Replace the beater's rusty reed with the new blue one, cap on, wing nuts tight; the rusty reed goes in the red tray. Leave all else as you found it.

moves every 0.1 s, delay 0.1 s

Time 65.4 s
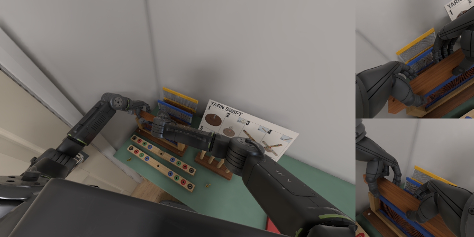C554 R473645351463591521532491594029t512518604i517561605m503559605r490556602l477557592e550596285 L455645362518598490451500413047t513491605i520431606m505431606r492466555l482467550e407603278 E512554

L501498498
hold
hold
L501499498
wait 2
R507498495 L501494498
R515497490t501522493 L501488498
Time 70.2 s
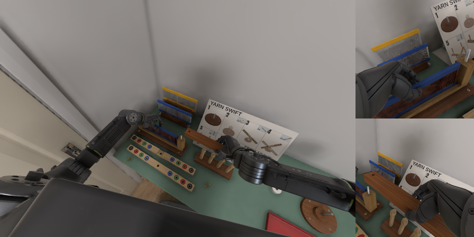C554 R545636311464591521534492594029t513518604i517561605m503559605r490556602l477557592e619583247 L474661352533593481451500413015t513473603i520446605m505446605r492466555l482467549e415612273 E512554

Li500504500m500504500
Lt500496500i500504500m500505500
Lt500496500i500504500m500505500
Lt500496500i500504500m500505500
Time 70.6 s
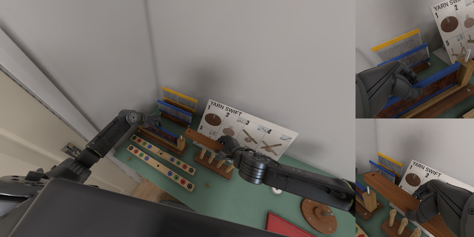C554 R545636311464591521534492594029t513518604i517561605m503559605r490556602l477557592e619583247 L474661352533593481451500413007t513471604i520451605m505451605r492466555l482467550e415612273 E512554

Lt500501500i500505500m500499500
Lt500494498i500501499m500502498
Lt501488496i499502498m499505497r500500498l500500498
Lt501484494i499504497m499507497l501500498
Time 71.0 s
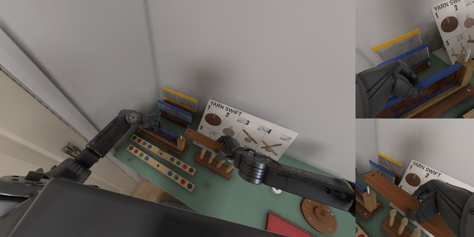C554 R545636311464591521534492594029t513518604i517561605m503559605r490556602l477557592e619583247 L474661352533593481451500413006t513471605i520453605m505452605r492466555l482467550e415612273 E512554

Lt501486495i499506498r500500497
Ll501500498
Lt501488496r500500498
Lr500500498l500500498
hold
Lr500500498l500500498
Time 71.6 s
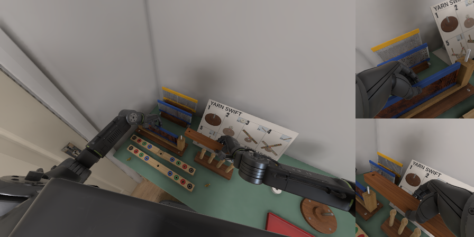C554 R545636311464591521534492594029t513518604i517561605m503559605r490556602l477557592e619583247 L474661352533593481451500413004t513470604i520452605m505453605r492466551l482467546e415612273 E512554

L499497499
L499493499r500500498l500499498
L500488499
L500486499
L500487499r500499499l500499499
